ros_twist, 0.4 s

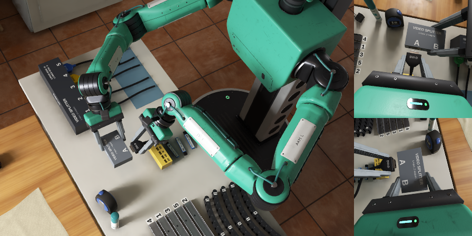R 696 3 859, 1 57 -82, 100 -3 0, 66. L 626 57 863, 57 -3 -82, -3 -100 1, 39. Camera 1015 610 2157, -36 -38 -85, -83 54 11

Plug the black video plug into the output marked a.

right_twist: {linear: {x: -0.001, y: 0.000, z: 0.006}, angular: {x: 0.00, y: 0.00, z: 0.00}}
right_gripper: {position: 0.056}
left_twist: {linear: {x: 0.003, y: 0.001, z: -0.002}, angular: {x: 0.00, y: 0.00, z: 0.00}}
left_gripper: {position: 0.029}
